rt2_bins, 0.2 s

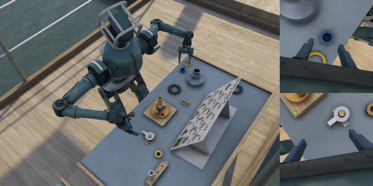R 393 -256 119, 15 48 -87, 95 -31 0, 110. L 218 421 68, 26 -42 -87, -85 -52 0, 63. Base. Camera 1083 -711 1458, -50 39 -78, 67 74 -7

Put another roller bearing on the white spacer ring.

0 128 128 128 128 128 128 0 129 125 121 128 128 127 108 128 128 128
